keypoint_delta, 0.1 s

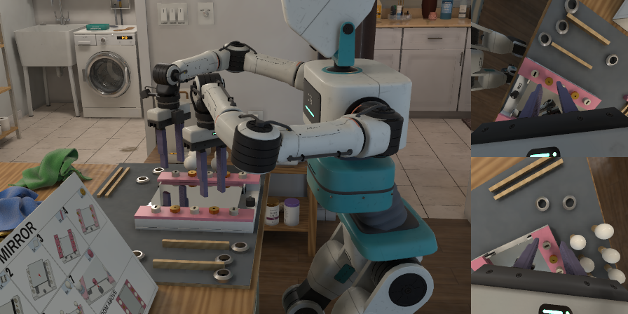R -198 558 1479, 1 100 0, 64 0 77, 56. L -68 535 1212, 0 100 0, -85 0 -53, 38. Base. Camera 651, -1 35 94, 100 2 0

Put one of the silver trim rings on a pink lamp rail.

R452501516499500500499500500 L500500500501500500501500500 B500500500
